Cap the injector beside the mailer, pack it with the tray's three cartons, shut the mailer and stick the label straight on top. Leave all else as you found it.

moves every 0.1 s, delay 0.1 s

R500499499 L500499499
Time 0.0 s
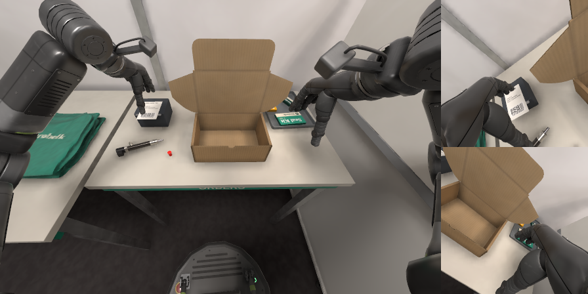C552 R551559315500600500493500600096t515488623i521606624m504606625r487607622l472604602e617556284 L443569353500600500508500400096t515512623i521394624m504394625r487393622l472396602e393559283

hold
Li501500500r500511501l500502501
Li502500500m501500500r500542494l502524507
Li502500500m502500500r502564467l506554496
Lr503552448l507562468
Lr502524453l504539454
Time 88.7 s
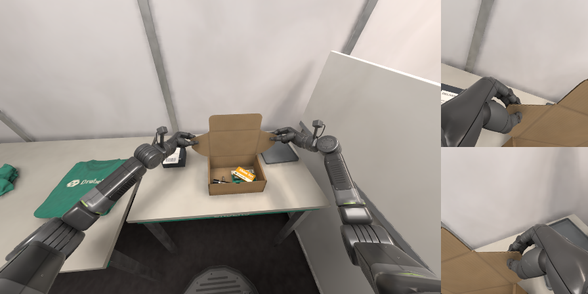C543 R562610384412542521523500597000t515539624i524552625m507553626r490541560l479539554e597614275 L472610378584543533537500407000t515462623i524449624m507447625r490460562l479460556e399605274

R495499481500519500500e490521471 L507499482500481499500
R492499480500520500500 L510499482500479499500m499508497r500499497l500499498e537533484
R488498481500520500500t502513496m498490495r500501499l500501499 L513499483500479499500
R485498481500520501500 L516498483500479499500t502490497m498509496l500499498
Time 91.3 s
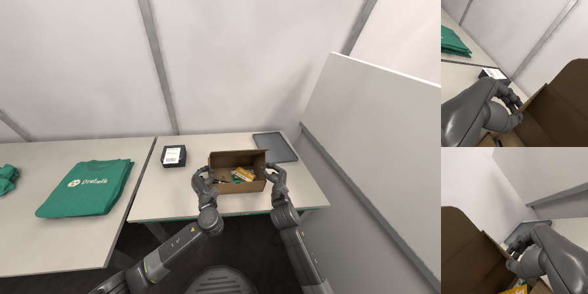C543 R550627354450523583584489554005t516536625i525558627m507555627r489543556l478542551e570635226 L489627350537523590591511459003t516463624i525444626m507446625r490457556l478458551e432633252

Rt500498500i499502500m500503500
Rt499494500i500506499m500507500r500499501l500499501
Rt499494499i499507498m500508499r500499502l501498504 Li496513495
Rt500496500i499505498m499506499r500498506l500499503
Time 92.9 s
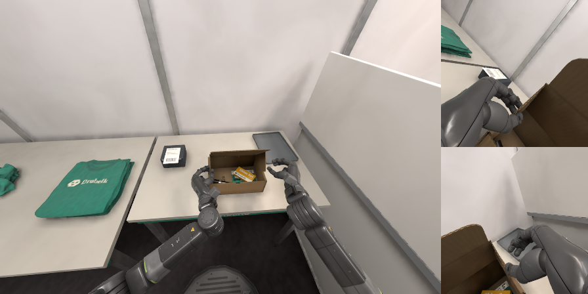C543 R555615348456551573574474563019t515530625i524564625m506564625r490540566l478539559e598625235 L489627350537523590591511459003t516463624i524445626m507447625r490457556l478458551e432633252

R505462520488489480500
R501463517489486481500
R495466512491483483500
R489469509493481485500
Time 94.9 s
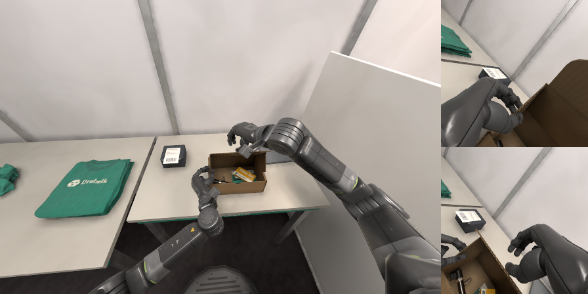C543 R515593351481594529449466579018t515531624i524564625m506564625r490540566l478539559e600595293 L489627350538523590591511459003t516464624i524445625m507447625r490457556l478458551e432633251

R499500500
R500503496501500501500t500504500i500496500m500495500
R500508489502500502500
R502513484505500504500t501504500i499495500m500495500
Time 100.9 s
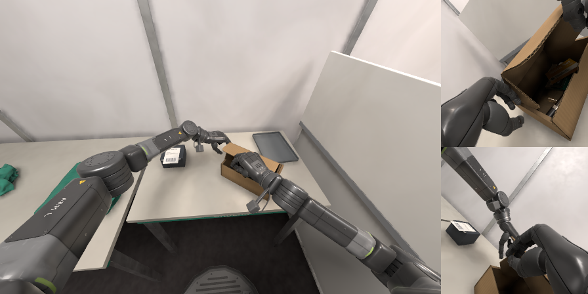C543 R516610342463574557460432562000t516545622i525552625m506552625r490542560l478540555e609613260 L505629382529595511411531466019t515470625i524435626m506437625r490460566l478461560e429576306

hold
Li500501500
R498494497 L496499501500498499500t500504500i500496500m500496501
R495483493 L489499504498496496500m500496500
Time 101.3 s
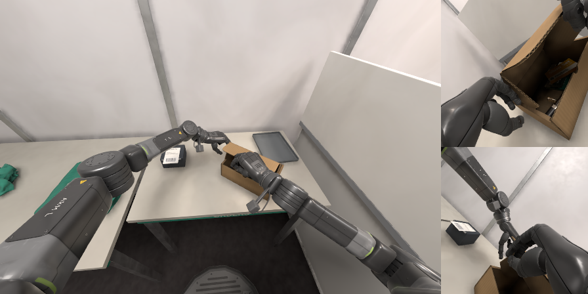C543 R516610342463574557460432562000t516545622i525552625m506552625r490542560l478540555e609613261 L505629382529595510411531466019t515470625i524436626m506437625r490460566l478461560e430576306

R491475491498502498500 L484498502495491490500m500496500
R486473491493504496500 L485498496492486484500i500500499
R483475492489506494500 L488498490490483480500
R483479493486507492500e465495549 L491498487489482478500
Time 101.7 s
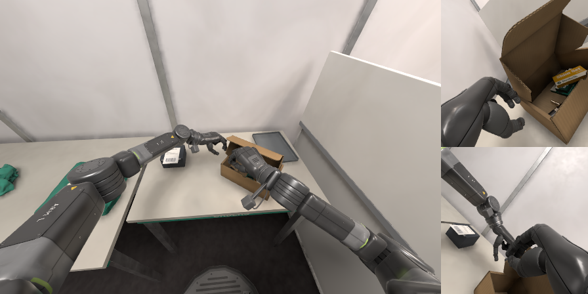C543 R512602339468578553461438567000t516544622i525552625m506552625r490542560l478540555e605613267 L500629382542590508423540451026t515473625i524432625m506433625r490460566l478461560e423580304

R487485495489506493500e469494541 L493498485488481478500
R494492497494503496500 L495498485488481478500
L497500485489481479500
L498500485489481479500
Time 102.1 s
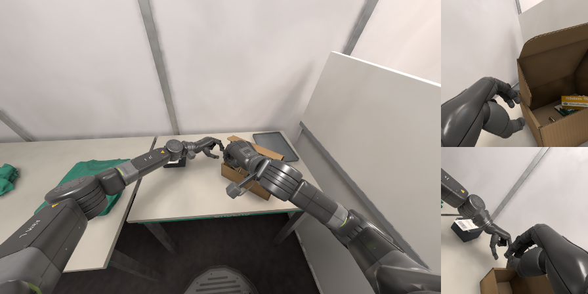C543 R509597337477586545461450577000t516544622i525552625m506552625r490542560l478540555e595611282 L499628376566575508453549427026t515473625i524433625m506432625r490460566l478461560e412588295

L499501486488481479500
L500501487488481479500
L502502487488481479500
L503503487488481479500
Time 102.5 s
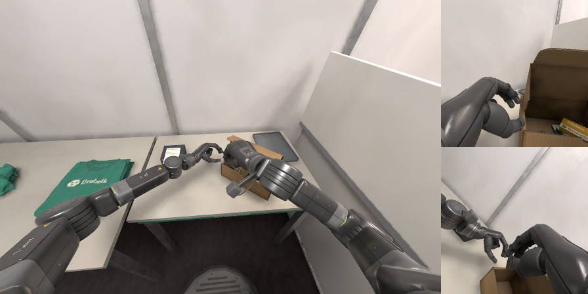C543 R509597337477586545461450577000t516544622i525552625m506552625r490542560l478540555e594611283 L499628371582555518490544411026t515473625i524433625m506432625r490460566l478461560e406598286

Ri499498499 L505503488488481479500
L506502488489480479500
L508502490489481480500
Ri499498500 L508502492490482482500e526530476
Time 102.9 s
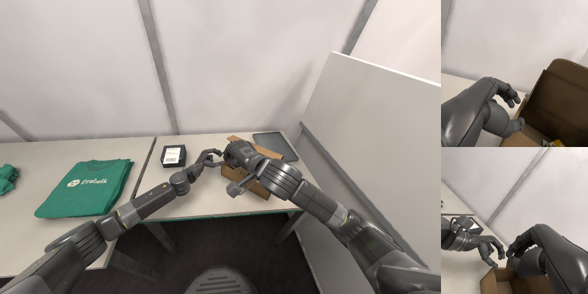C543 R509597337477586545461450577000t516544622i524552625m506551625r490542560l478540555e594611283 L501629367588534534526526407026t515473625i524433625m506432625r490460566l478461560e410612275

L510501500493486486500e527521487
L513500510496492492500e527511500
L514499519498497496500e524502510
L514499521e523499513
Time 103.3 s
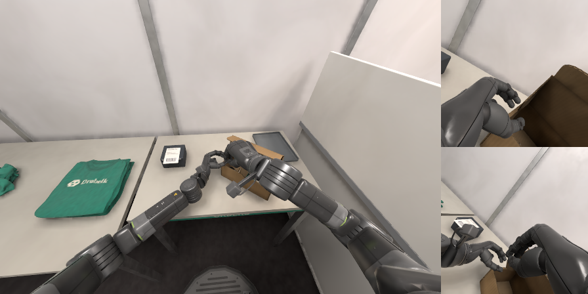C543 R509597337477586545461450577000t516544623i524552626m506551625r490542560l478540555e594611283 L506629370586523545544512411026t515473625i524433625m506432625r490460566l478461560e420621270

L510499516e519499510
L506499507
hold
hold
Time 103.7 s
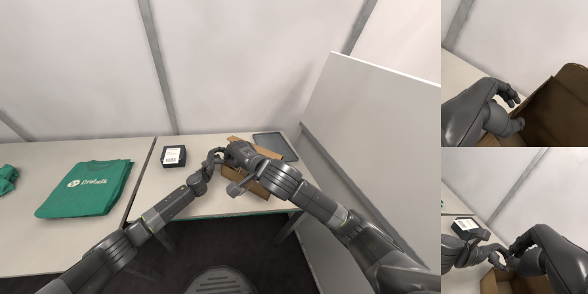C543 R509597337477586545461450577000t516544623i524552626m506551625r490542560l478540555e594611282 L509629375586523546544511411026t515473625i524433625m506432625r490460566l478461560e427621273

hold
L499499499
hold
L499499500
R499499499
hold
L499499499
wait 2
L502485505498500502500t500494500i500504500m500505500
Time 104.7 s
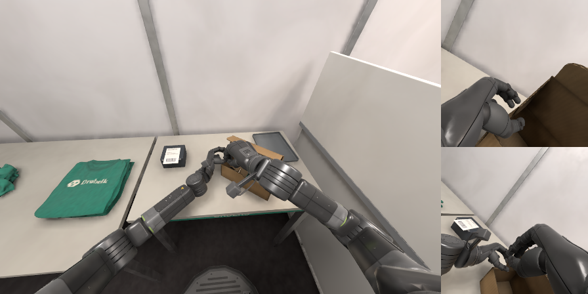C543 R509597337477586545461450577000t516544623i524552626m506551625r490542560l478540555e594611283 L509629375586523546544511411026t515473625i524433625m506432625r490460566l478461560e427621273

L504474510495500504500
L503478509t500494499m500505500
L500493503497501502500t500494500i500504500m500505500
Lt500495500i500504500m500505500
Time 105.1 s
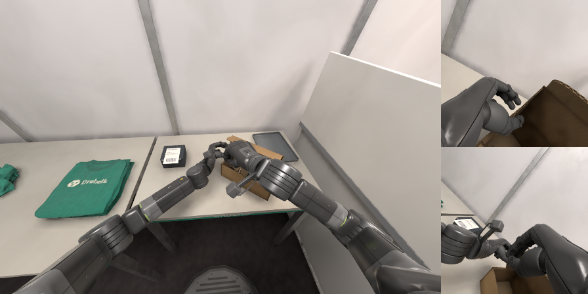C543 R509597337477586545461450577000t516544623i524552626m506551625r490542560l478540555e594611283 L510623378585527545544509411017t515468625i524436625m506437625r490460566l478461560e424614281

L499498499500500500500t500501500i500504500m500505500
Li499504500m500505500
Li499504500m500505500
L499499499i500504500m500505500
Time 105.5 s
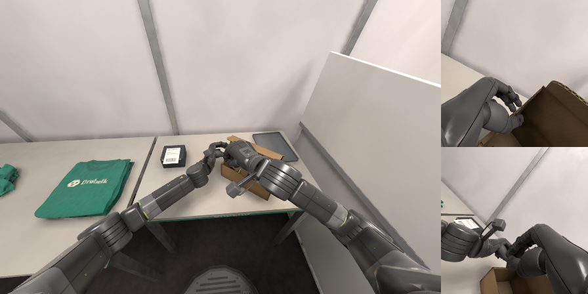C543 R509597337477586545461450577000t516544623i524552626m506551625r490542560l478540555e594611283 L510623378585528544543508410011t515467625i524441625m506443625r490460566l478461560e423613282

Li500504500m500505500
Li500504500
L499500498t500499500i500502500m500501500
Ri500499499 L497508495503500498500t500493498i499502499m499503498l501500499
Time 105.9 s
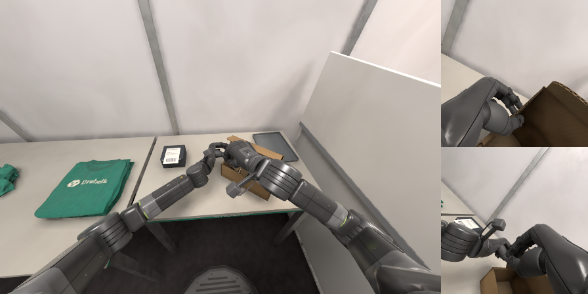C543 R509597337477586545461450577000t516544623i524552626m506551625r490542560l478540555e594611282 L510623378585528544544508410007t515468624i524445626m507448626r490460566l478461560e423613282

L494517491505500497500t501487497i499504498m499505497r500500497l501500497
L488517489504497497500t501485495i498506497m499507496e505522474
L481510489502494498500t500487496r500500497
L475504488501492499500t499489496r500500497l501500497
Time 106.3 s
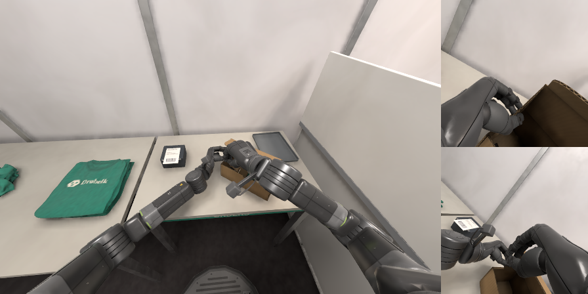C543 R509597337477586545461450577000t516544623i524552625m506551625r490542560l478540555e594611283 L508627376585524546545511411003t517465624i523446625m506448626r490460563l479461558e425620275

L473502486500492500500t498490497m500507496
Ri499498500 L474501485500491500500r500500497
L474501483500490500500r500499497l500500498
L477500481500490500500e493509477
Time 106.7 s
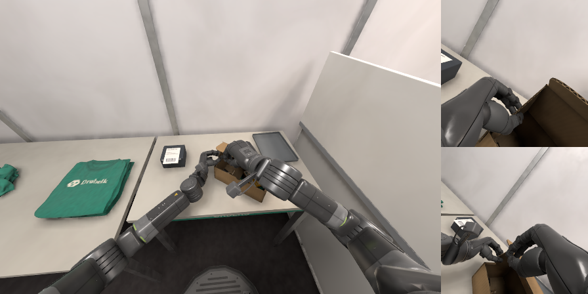C543 R509597337477586545461450577000t516544623i524553625m506551625r490542560l478540555e594611283 L499628372579523556555511417001t517464624i523447624m506449625r490460560l479461555e422624267

Rt500501500 L478500480500489500500t497490497r500499498l500499498e494508478
L480500479500489500500
L482500477500489500500i500503499r500499498l500499498
L485500476500489500500
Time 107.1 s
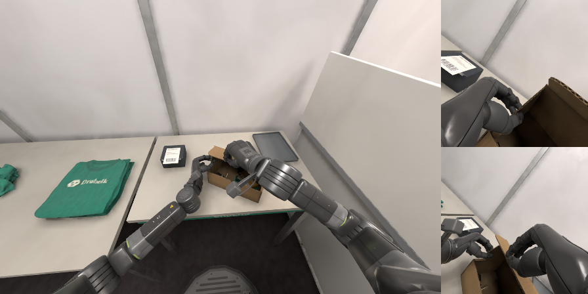C543 R509597337477586545461450577000t515544623i524552626m506551625r490542560l478540555e594611283 L490628365570523568567511427001t517464624i523447624m507449625r490459558l479460553e420628257

L487500474501489500500
L490499473501488500500t496490497r499499499l500499499
L492499472500488500500e511509476
L496499473500488499500e512507479
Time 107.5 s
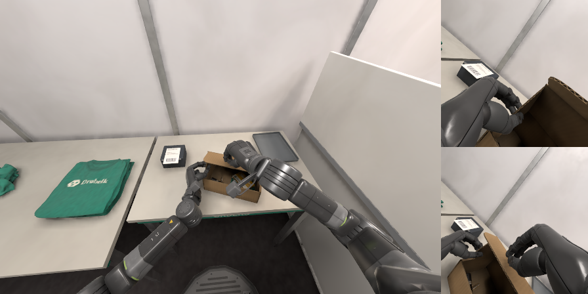C543 R509597337477586545461450577000t515544623i524552626m506551625r490542560l478540555e594611283 L484628355558523578578512439001t517464624i523447624m507449625r490459556l478459551e423632247

L499499477500490499500
L500499486
hold
hold
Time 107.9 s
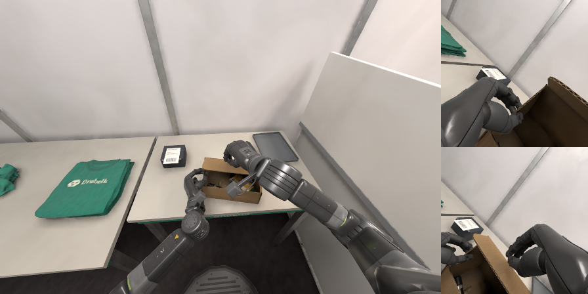C543 R509597337477586545461450577000t515544623i524552626m506551625r490542560l478540555e594611283 L483628347547523585586511450000t516463624i523447624m507449625r490458556l478459551e428634240

hold
R496507496500507500500 Lt498495498i500502499m499504498
R493513493501513500500 Lt500499500i500499500m500500501
R493514493502511501500 L500499499500500500500t500501500m500499500
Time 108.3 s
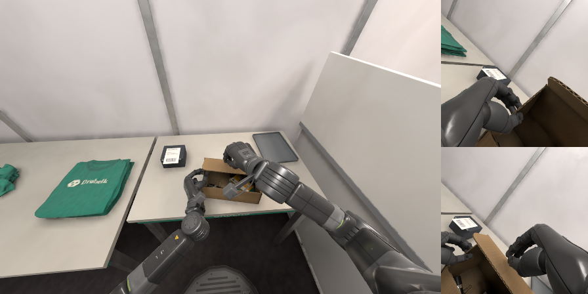C543 R508599337479586546466450579000t515544623i524552626m506551625r490542560l478540555e592612282 L483628347547523585586512450001t516463624i524446624m506449625r490458556l478459551e427634240

R497510495503505501500 Lt500502500i500498500m500498500
R500509496504501501500 Lt500502500i500498500m500497499
R501509497505500501500 L500499498t500503500i500497500m500497500
R500509498505500501500 L497499488t500505500i500494500m500490500r500500503l500500502
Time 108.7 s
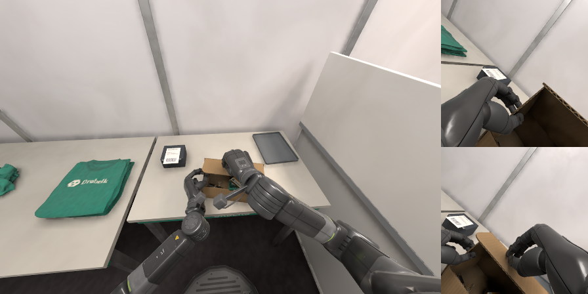C543 R507603335481584552472445579000t516545623i524553626m506552625r490542560l478540555e589618278 L483628347547523585586511450006t516466624i524444625m507446625r490458556l478459551e428634240

R499508498504500501500 L493498477500500501500t499503500r500501503l500501503
R499505499t500502499i499497498m500497498r500499501 L490494473499501505500t499502500i500495501r500502507l501502506
Rt501507497i499494497m500495497r500500499l501500499 L488486480499502511500
R500501501500499500500t501500500i500498499m500498499r500501497l501501498 L486474501497502519500l500500503e481494514
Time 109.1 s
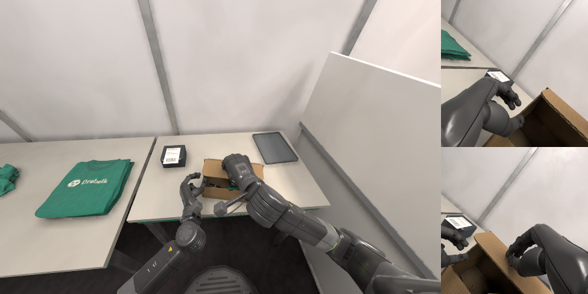C543 R507606335480581556473441576000t515545622i524552625m506551625r490541561l478540555e590620274 L480626338546526585585515449017t515469624i523438625m507437625r490460561l478460555e424634234

Rr500501498 L485466523495502525500r500500502l500500502e484491538
Rt500499500m499499500r499500500l500501500 L487462539495506528500r500500502e480485553
Rt500499500r500499501l500499501 L490466546498512527500r500500502e473477555
Rt500501499i499497499m500498499r500499502l500499502 L494475545501518524500r500500502l501500501e465470547
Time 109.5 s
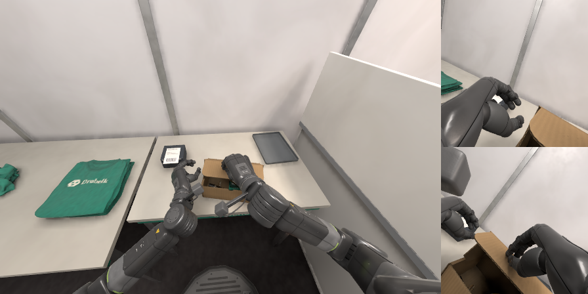C543 R507606334480581555472441576000t516545622i525553625m506552625r490542559l479541553e591619273 L475614347540545580572539443018t515469624i523437626m507437625r490460564l478461558e417630245

Rt501507497i498495498m500495497r500500501l500499500 L498484540504522520500l501500501e461466538
Rt501509496i498493497m500494496r500501498l500501499 L503492534505525517500e463465529
Rt500501500i499497499m500498499l501501498 L506498528506526515500e469466523
Rt500498501i500499500m500499500l501501498 L509501524507526515500e475468521
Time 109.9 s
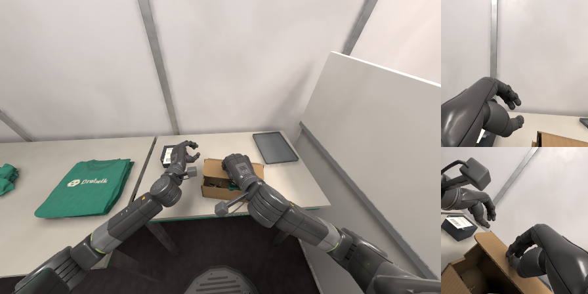C543 R507606334480581555472441576000t516546621i524552625m506550624r490542559l478541554e591619273 L475608362549553569538558428018t515470624i523437626m507437625r490460566l479461559e403617262

Rm500500501r500499500l501500500 L511505522508527515500e481469522
Rr500499501 L513508519507527514500e488470524
Rt501504498i498496498m499497498r500499502l500499502 L515509517507527514500e493469528
R500500500t501504498r500501499l500500499 L517510515507526515500
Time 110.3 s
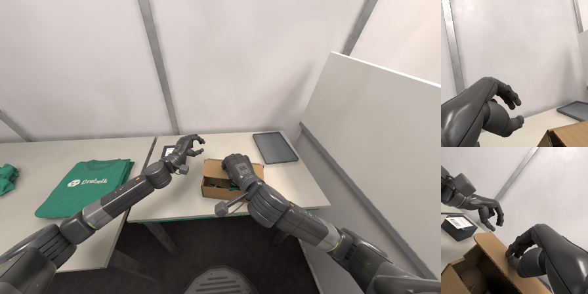C543 R507606334480581555472441576000t516544622i525552626m506551626r490541559l479541553e591619273 L481611371561558555498570429018t515470624i523437626m507437625r490460566l479461559e396605271

Rt500502499i499497499m500498499r500501498 L519512514506526516500
Rt500498501i500499500m501500500r500501498l500501499 L521512513505525517500
Rr500500501l500500501 L522512512505525518500
L523512510503524519500
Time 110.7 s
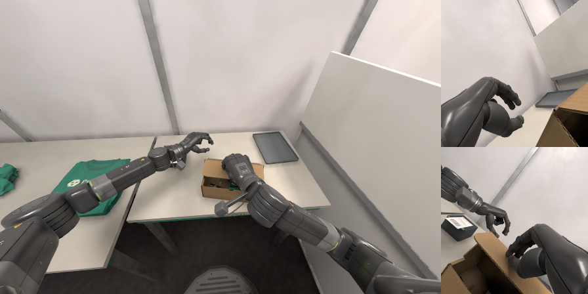C543 R507606334480581555472441576000t516545622i524553626m506551625r490542557l478541552e591619273 L488615376563568538459571443018t515470624i523437626m507437625r490460566l479461559e397591284

Rt501504498i499496498m499497498r500499502l501499502 L524512509501524520500
Rt501509496i498493497m499495497r499500500l501500500 L525511508500523521500
Rt501506498i499495498m499496498r500501498l500501498 L524512505498521522500
Rt500498501i499499500m500500501r500501497l500501498 L522512501496519522500
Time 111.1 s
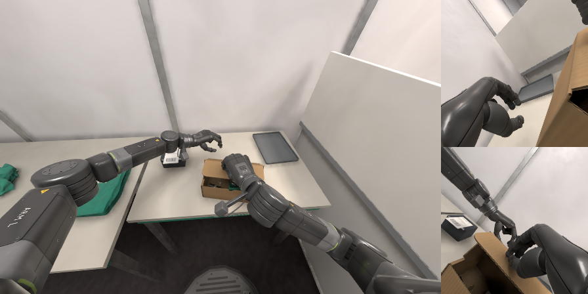C543 R507606334480581555472441576000t516546621i524552625m505550624r490542559l479540554e591619273 L498621379551583520425555464018t515470624i523437626m507437625r490460566l479461559e410577299

Rr500500499l500500499 L518512497496517520500
Ri499499500r500499501l501499501 L512512492497512515500
Rm500499499r500499502l501499502 L504512488498507509500
Rt500503499i499496499m500497498r500500502 L500508489
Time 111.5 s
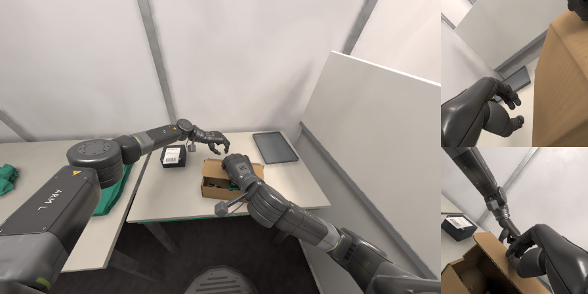C543 R507606334480581555473441576000t516545622i524553626m506551626r490542558l479541553e591619273 L503627377532595507408533479018t515470624i523437626m507437625r490460566l479461559e427568307

Rt501508496i498493497m500494496r500501500 L499502494500501501500
Rr500501498l500501499
Rt500500499i500498499m500499500l500501498
Rt500497501i500499500m500500501
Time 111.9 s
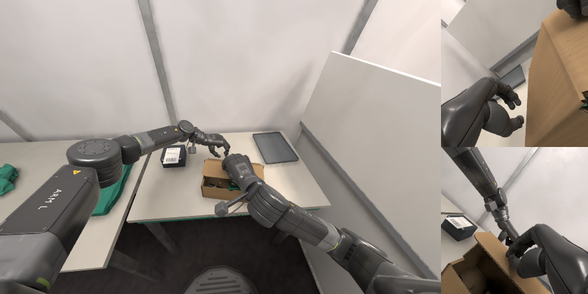C543 R507606334480581555472441576000t516546621i524552625m506550624r490542558l479541553e591619273 L503629375530595506407531480018t515470624i523437626m507437625r490460566l479461559e427567308

Ri500499500r500500501l500500501
Rr500499502
Rt500503499i499496498m500497498l500499502 L501498499
Rt500508497i498494498m500495497r499500500l501500500
Rt500505498i499496498m500497498r499501498l500501498
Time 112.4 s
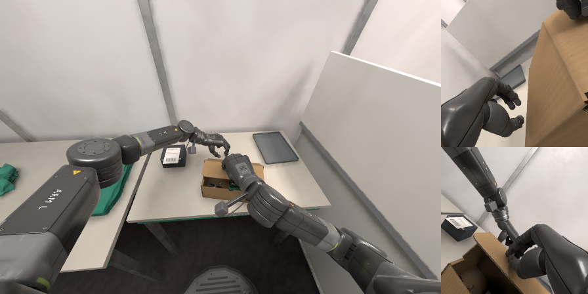C543 R507606334480581555472441576000t516545621i524552626m506550625r490542559l478541554e591619273 L503629375530595506407531480018t515470624i523437626m507437625r490460566l479461559e427567308

Rt499498501i500499500m500501500l500501498
Rr500500499l500500499
Ri499499500r500499501l501499501
Rt499500500i499498499m500498499r500499502l501499502 L500500497t500496500i500506500m500504500
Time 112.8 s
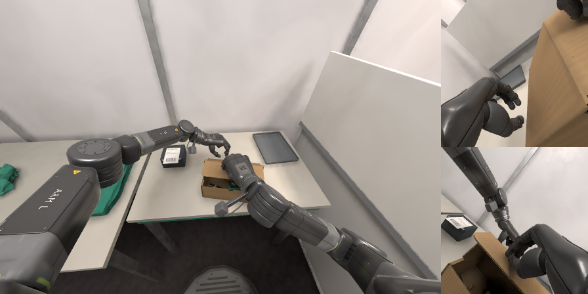C543 R507606334480581555472441576000t516545621i525553626m506551625r490542557l478541552e591619273 L503629375530595506407531480018t515470624i523437626m507437625r490460566l479461559e428567308

Rt500505498i498495498m500496498 L500502494
Rt501508496i498494497m499495497r500501499l500500499 L500503493t500496500i500506499m500505500
Rt499500500i499498499m500499499r500501497 L499503494t500496500i500506499m500505500
R500502499502500501500t499497501i500499500m500501500r500501498l500501498 L499502495i500505500m500505500
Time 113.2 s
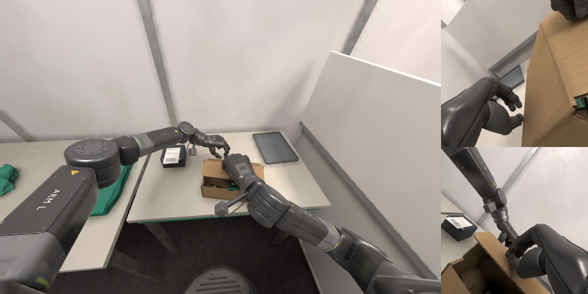C543 R507606334480581555472441576000t516546621i524552625m505550624r490542558l478541553e591619273 L503630373530595506407531480009t515466624i524443625m507441625r490460566l479461559e426567307

R502508497504500502500i500499500r500500501l501500500 Lt500497500m500505500
R502514496507500502500l501500502 L500501497t501497500i500504500m500505500
R502516497508500503500t500502499i499496498m500497499r500499502 Lt501497501m500504500
R501516499509500503500t500507497i498494497m500494497l500500501 L500501498t501497501
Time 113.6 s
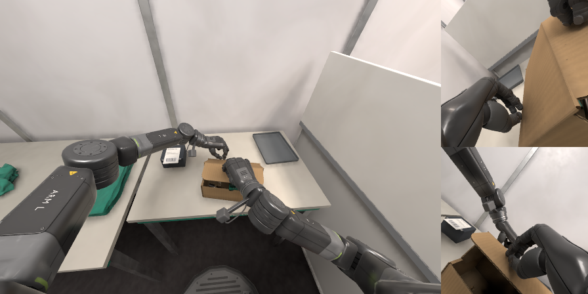C543 R507609334478576561474435572000t516545621i525553626m506551625r490542559l479541553e594621268 L503630372530595506407531480000t514461624i524448625m507448625r490460566l479461559e425568307

R501516500509500503500r500501498l500500499e507504477 L500501498t501496500
R500517501509500503500t500504499i498496499m500497499r500501498l500501498e506504477 L500501498t501496499i499502500m499503499
R501518503510500504500t499500500i499498499m500499500r500500499l500500499e503504477 L500501498t502491497i499505499m499505498r500499498l500500498
R501517505510500504500t499501501i499497499r500499501l501500501 L500500498t502487495i498507497m499508496r500500497
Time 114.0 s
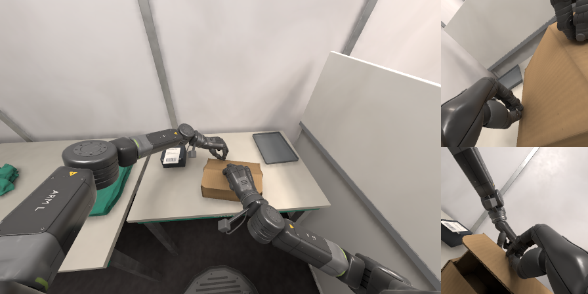C543 R508615334475567570477426563000t516546621i524553625m506550624r490542558l478541552e596623259 L503631372530595506407531480000t514459625i524449626m506449626r490460566l479461559e425568307

R501516506509500503500r500499502 Lt501496499i499503499m500503499l501500497
R501513505508500502500l501499502 L499499499t501498499i500501499m500502499r500500497
R501513504507500502500t499502500i498495499m500497499 Lt501498499l500499498
R500510502t500503499i498494498m500496498l500499500 Lm500502499r500499498
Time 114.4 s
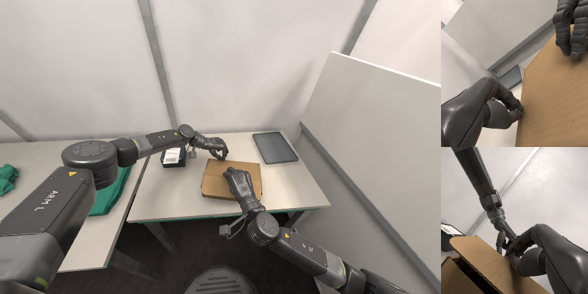C543 R508620337472557577480418554000t516547621i525554626m506551625r490541559l479540554e596625251 L503631372530595506407531480000t514459624i524450625m506450625r490460562l479461556e425568307

R499506501502500501500t500505499i498493498r500501499l500501499 Lt501496499
Rt500506498i498493497m499495497r500501498
Rt500507498i498492497l500501498
Rt500504499i498494498m499496498r500501497l500501498
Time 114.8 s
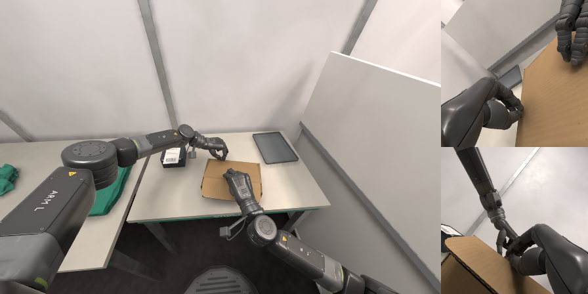C543 R508622337471554579481416551000t516548622i524553626m506551625r490542558l478541553e595626248 L503632372530595506407531480000t515458624i524450625m506450625r490459561l478460555e424568307

R500498499t499498500i499497498m500499499r500500498
R500489497t499492501i500502499m500505500r500500501l500500501 L500496503
R499479495t499481502i502514501m500515501r500497504l501498503 L501494506
R499472493t499475502i501517501m500521501r500498506l500499505 L501494507
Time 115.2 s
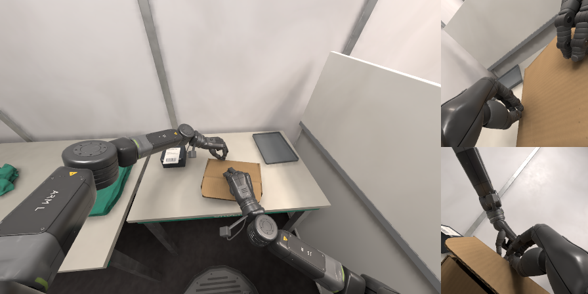C543 R508620337471555579482416551000t516545622i524555625m506553625r490542557l478541552e595626248 L503631373530595506407531480000t515458624i524450625m506450625r490459561l478460555e425568307

R499472491501500501500t499477501i500516500l500499503 L501496505
R498474483504501503500t500482500e499501495 L500498503
R497478473508503506500t500489500i499503499r500500502l500500502e495506479
R497486464512504508500t500496501r500500502e492509463
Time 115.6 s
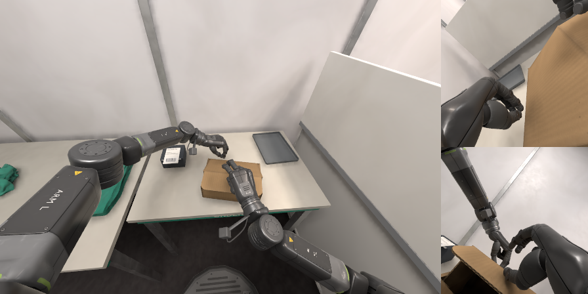C543 R508609332471551581484414549039t515519624i525572626m506572626r490540563l478540556e595626249 L503630375530595506407531480000t515458624i524450625m506450625r490459561l478460555e427568307

R497494461514504509500t500503501r500500502e492508456
R497501460515504509500r500500502l501500501e494504461
R496506463514503509500t500504500
R495516474511502507500t500502500l501499502
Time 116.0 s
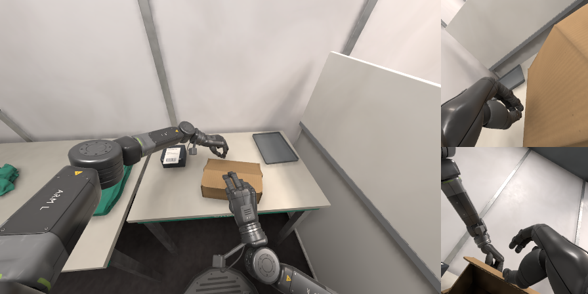C543 R507607317471531590498405532038t515520625i524572625m506573626r490540565l478540558e593628235 L503630375530595506407531480000t515458624i524450625m506450625r490459561l478460555e428568308

R495524488507501504500l500499501
R496528499
R497525503
R498516503
